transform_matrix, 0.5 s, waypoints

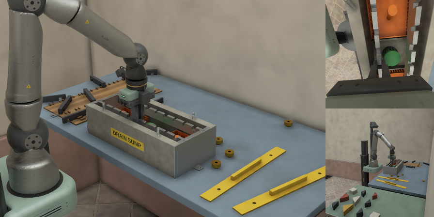R 376 -93 93, 0 0 -100, 100 0 0, 10. Base. Camera -529 -1147 777, 63 65 -42, 71 -70 -2
matrix: 0.000 1.000 0.000 0.376 1.000 0.000 0.004 -0.093 0.004 0.000 -1.000 0.093; gripper: 0.010
base: 0.000 0.000 0.000

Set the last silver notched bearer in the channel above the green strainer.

matrix: 0.000 1.000 0.000 0.376 1.000 0.000 0.004 -0.093 0.004 0.000 -1.000 0.092; gripper: 0.025
